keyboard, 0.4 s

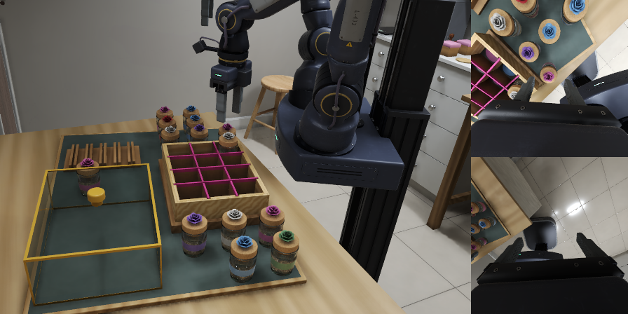R -67 261 1329, 0 100 0, 6 0 100, 110. L 12 404 951, 0 100 0, 51 0 86, 60. Base. Camera 1384, 3 48 87, 100 -7 0

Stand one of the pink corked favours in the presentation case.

L> f8
